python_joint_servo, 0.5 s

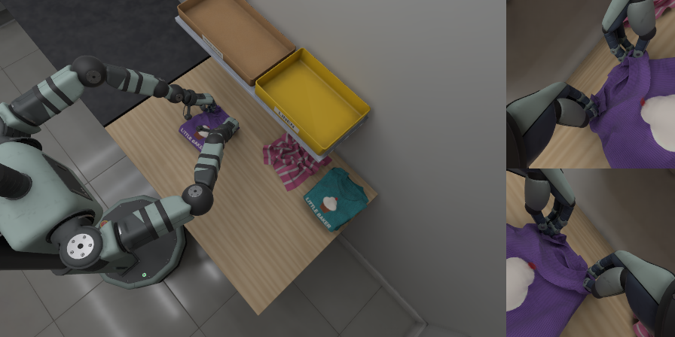R joints 84 20 73 65 29 13 -58, 663 -67 855, 6 17 -98, 97 23 10, 0, tips 14 37 102, 15 50 105, 4 48 105, -11 44 102. L joints 101 1 23 65 4 4 -18, 663 50 851, 6 -16 -99, -97 24 -10, 0, tips 13 -41 101, 14 -49 105, 3 -45 103, -11 -43 102. Torso joints 754. Base. Camera 317 -500 1963, 26 20 -95, 73 -68 6
right.servo_j([1.469, 0.353, 1.267, 1.131, 0.512, 0.228, -1.021])
right.gripper.move(0.000)
right.move_thumb(0.014, 0.037, 0.102)
right.move_index(0.015, 0.050, 0.105)
right.move_middle(0.004, 0.048, 0.105)
right.move_ring(-0.011, 0.044, 0.102)
left.servo_j([1.769, 0.021, 0.407, 1.143, 0.070, 0.062, -0.310])
left.gripper.move(0.000)
left.move_thumb(0.013, -0.041, 0.101)
left.move_index(0.014, -0.049, 0.105)
left.move_middle(0.003, -0.045, 0.103)
left.move_ring(-0.011, -0.043, 0.102)
torso.move(0.754)
base.move(0.000, 0.000, 0.000)

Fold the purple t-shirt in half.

right.servo_j([1.465, 0.352, 1.262, 1.124, 0.485, 0.235, -1.031])
right.move_thumb(0.015, 0.048, 0.097)
right.move_index(0.017, 0.038, 0.101)
right.move_middle(0.003, 0.043, 0.103)
left.servo_j([1.731, 0.007, 0.403, 1.050, 0.061, 0.024, -0.317])
left.move_thumb(0.014, -0.047, 0.098)
left.move_index(0.016, -0.038, 0.101)
left.move_middle(0.004, -0.044, 0.104)
left.move_ring(-0.011, -0.046, 0.102)
